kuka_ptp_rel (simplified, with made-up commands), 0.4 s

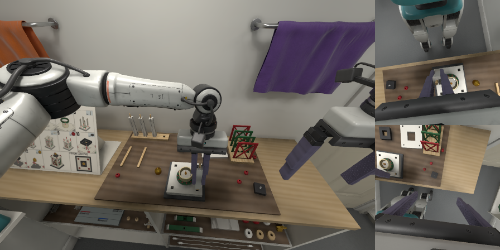R joints 114 67 -89 126 -68 103 -119, 333 -275 1097, 0 0 -100, 0 -100 0, 128. L joints 100 9 -102 90 -65 83 76, 366 -13 974, -26 0 -97, 0 100 0, 18. Torso joints 397. Base. Head 4 40. Camera 155 6 1376, 76 6 -64, 8 -100 0

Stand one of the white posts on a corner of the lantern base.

L: PTP_REL {A1 -0.89, A2 -0.04, A3 -0.69, A4 0.14, A5 -0.85, A6 -0.92, A7 -0.03}
L: GRIP(0.0)
